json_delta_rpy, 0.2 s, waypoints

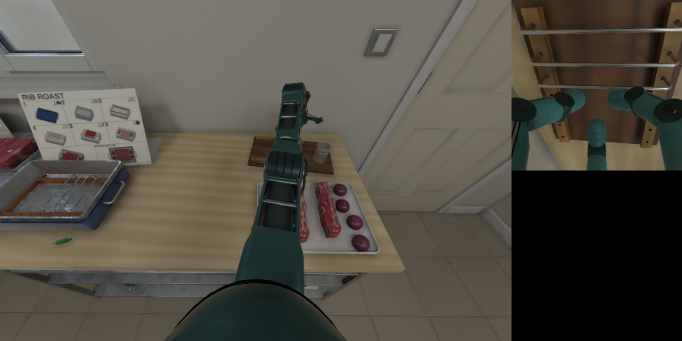R 744 -133 88, 13 12 -98, -76 65 -2, 26, tips 0 -22 153, 18 10 152, -18 11 153. Base. Head 0 47. Camera 110 0 569, 68 0 -73, 0 -100 0

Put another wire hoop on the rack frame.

{"arm": {"position": {"x": -2.0, "y": -5.5, "z": -14.6}, "thumb": {"thumb_x": 0.0, "thumb_y": -0.5, "thumb_z": 0.5}, "index": {"index_x": -0.1, "index_y": -0.4, "index_z": 0.5}, "middle": {"middle_x": 0.5, "middle_y": -0.6, "middle_z": -0.1}}}
